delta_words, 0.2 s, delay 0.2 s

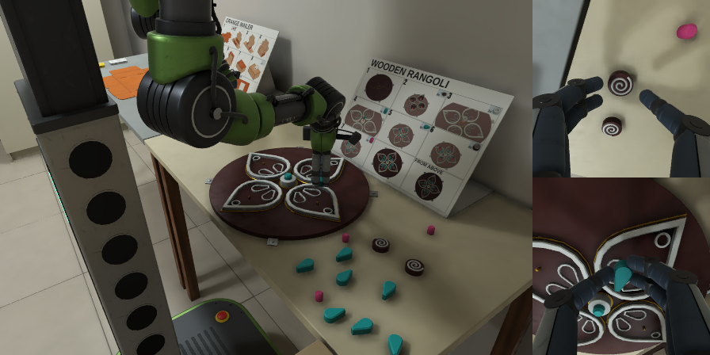R 113 524 824, 1 100 -1, -21 -1 -98, 15, tips 0 -16 145, 12 15 147, -12 17 147. L -161 552 1324, 0 100 0, 82 0 -57, 42, tips 0 30 145, 12 -29 147, -12 -29 147. Base. Camera 598, -2 53 85, 100 5 0

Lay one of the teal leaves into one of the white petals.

R left 14 down 16 away 15 ccw 2 close 15t500504499i500496499m500497499 L right 0 open 1t500500500i500499500m500500500 B500500500
